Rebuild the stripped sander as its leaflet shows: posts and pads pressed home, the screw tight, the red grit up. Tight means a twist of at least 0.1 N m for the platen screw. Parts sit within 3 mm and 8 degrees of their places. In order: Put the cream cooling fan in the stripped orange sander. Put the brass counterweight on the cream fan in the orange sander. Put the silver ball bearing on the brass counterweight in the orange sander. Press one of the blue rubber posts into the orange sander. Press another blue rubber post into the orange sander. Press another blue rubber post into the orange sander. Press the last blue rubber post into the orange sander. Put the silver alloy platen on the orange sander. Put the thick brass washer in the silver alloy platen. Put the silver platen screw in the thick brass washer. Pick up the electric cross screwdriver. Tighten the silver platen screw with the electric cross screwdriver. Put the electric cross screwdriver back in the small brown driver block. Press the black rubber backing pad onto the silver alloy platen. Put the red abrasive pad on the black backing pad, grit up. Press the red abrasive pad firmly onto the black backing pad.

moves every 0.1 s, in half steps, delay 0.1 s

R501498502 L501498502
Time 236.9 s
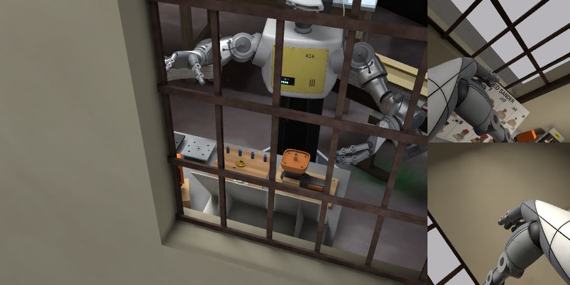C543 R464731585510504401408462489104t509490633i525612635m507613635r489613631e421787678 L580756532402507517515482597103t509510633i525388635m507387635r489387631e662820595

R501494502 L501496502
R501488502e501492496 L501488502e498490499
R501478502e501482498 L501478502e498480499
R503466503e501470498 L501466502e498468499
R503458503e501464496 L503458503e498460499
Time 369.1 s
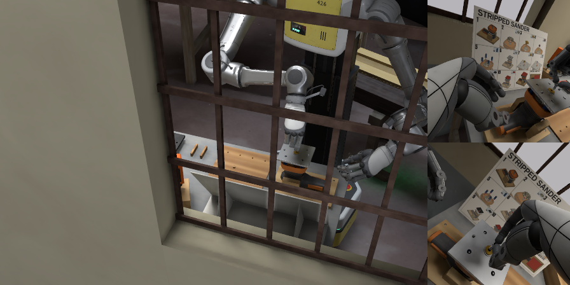C543 R554795567499600497482496402000t518542622i519560624m507548573r489545565e489765646 L594804553429557541550500586026t515471634i524428636m506428635r489427631e678804630

R501504504492498500500t499503499
R499502504494500500500t499503498
R499500504t499503498
R499500504498500499500t499503499
Rt499503499
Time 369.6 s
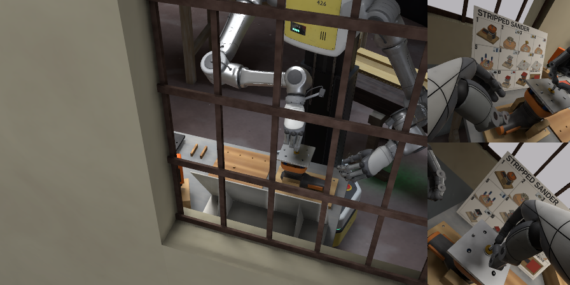C543 R554796567498600492483492402000t518542622i519560624m507548573r489545565e488767648 L594804553429557541550500586026t515471634i524428636m506428635r489427631e678804630

Rt499504499
Rt499504499
Rt499504499
Rt499503499
R499498502t499503499
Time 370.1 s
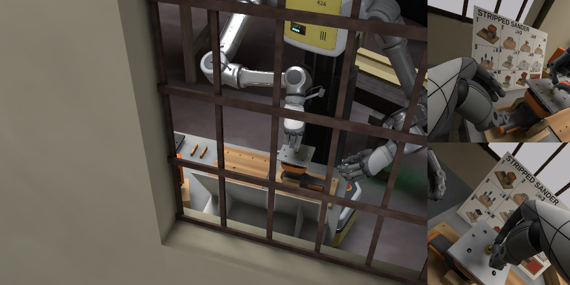C543 R554796567499600492483491402000t518542623i519560624m507548573r489545565e488767648 L594804553429557541550500586026t515471634i524428636m506428635r489427631e678804630

Rt499503499
R499502502t499504499
R499504504t499504499
R499508504t499504498
R499508504t499503498
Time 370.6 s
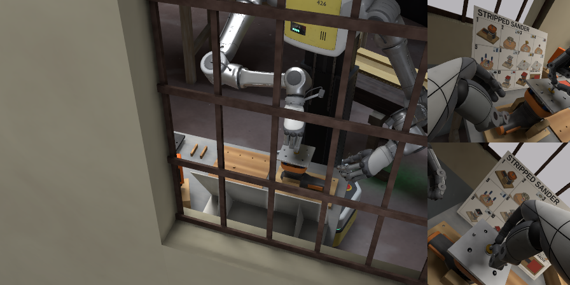C543 R554797567499600492483492402000t518542623i519560624m507548573r489545565e488767648 L594804553429557541550500586026t515471634i524428636m506428635r489427631e678804630

R499508504t499503498
R499508504t499503499
Rt499504499
Rt499504499
Rt499504499
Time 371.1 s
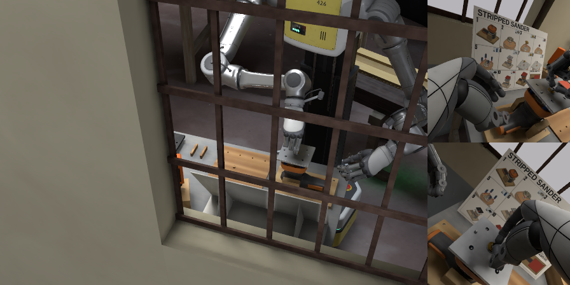C543 R554799567499600492483491402000t518541623i519560624m507548573r489545565e488769649 L594804553429557541550500586026t515471634i524428636m506428635r489427631e678804630

Rt499504499
Rt499503499i500498499
Rt500501500i500499500
Rt500499500i500501500
hold
Rt500498500i500502500
hold
Rt499497500i499503500
Rt499494500i499506500m500500502r500499503
Rt499493500i499507500r500499504
Rm500500502r500499505
Rm500500502
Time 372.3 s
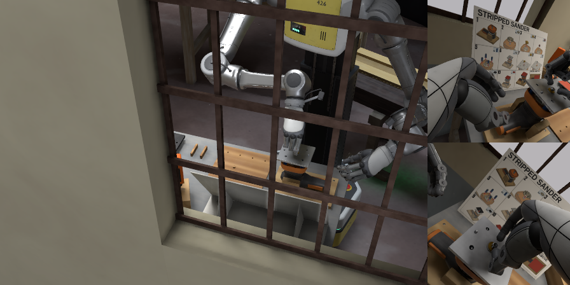C543 R554799567499600492483491402006t517535623i518567624m507548575r489544567e488769649 L594804553429557541550500586026t515471634i524428636m506428635r489427631e678804630

Rm500500502
R499494504m500500502r500500501
R497472503m500500502
R490450505498504499500m500500502e490478491
R465452512492512493500m500500502e471490512
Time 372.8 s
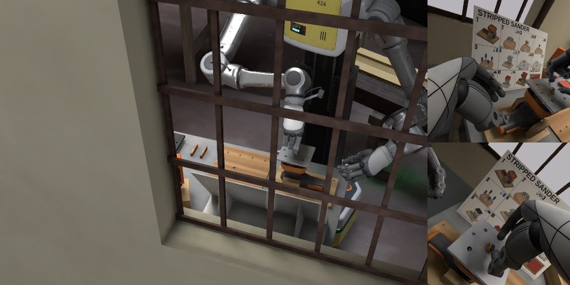C543 R553796567499600491482491402010t517532623i518569624m507547578r489544571e488768649 L594804553429557541550500586026t515471634i524428636m506428635r489427631e678804630

R435466520486522485500m500500502e456512541
R417482525483526482500e450530562
R414488528481528481500e454534569
R415494526483528482500
R417494525483528482500
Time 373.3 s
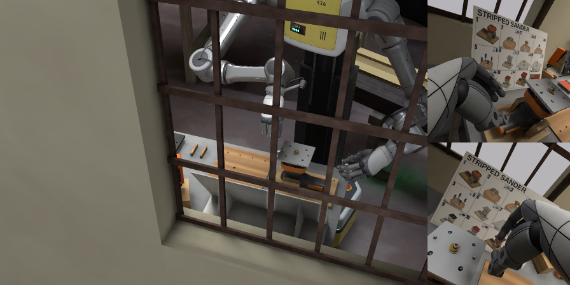C543 R536789572509597477461482409010t517532623i518569624m507547580r489544571e477771659 L593804553429557541550500586026t515471634i524428636m506428635r489427631e678804630

R417494525483528482500
R416494527481528481500e469532574
R415494526481528481500e473528573
R415494524481528481500e480528571
R416496522481528481500e487526569
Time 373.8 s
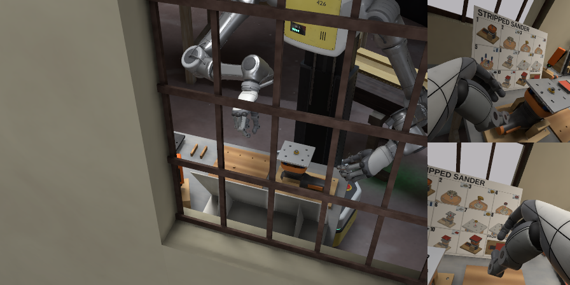C543 R517788576517591461440478423010t517532623i518569624m507547580r489544571e469779678 L594804553429557541550500586026t515471634i524428636m506428635r489427631e678804630

R414498520483528482500
R414498515483528482500
R414500509481528481500
R413502505481528481500e503522545
R412502500481528481500e504518535
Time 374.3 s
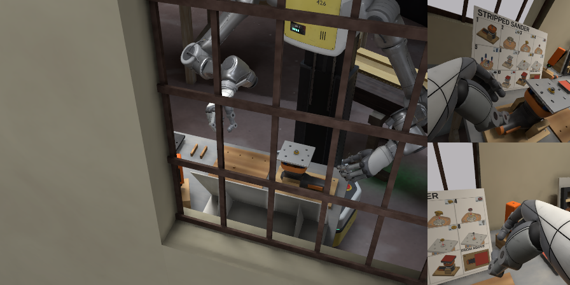C543 R493787578520578441418481446010t517532623i518569624m507547580r489544571e467786694 L594804553429557541550500586026t515471634i524428636m506428635r489427631e678804630

R410504493481528481500e509518524
R409506489481528481500e514520515
R409506484481528481500e517518505
R409506483480528483500e520516498
R411506483480528483500e522514490
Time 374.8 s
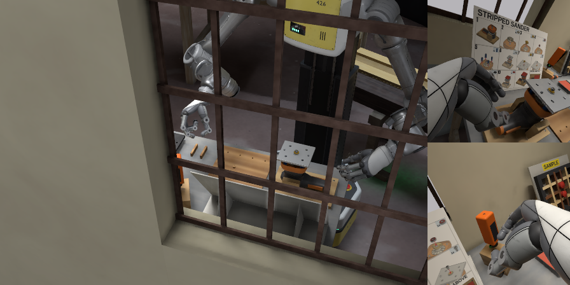C543 R469788574517564425405490470010t517532623i518569624m507547580r489544571e469790700 L593804553429557541550500586026t515471634i524428636m506428635r489427631e678804630

R417508485482528484500e521514486
R435506488486522485500
R452502492490516491500
R474500496493510496500
hold
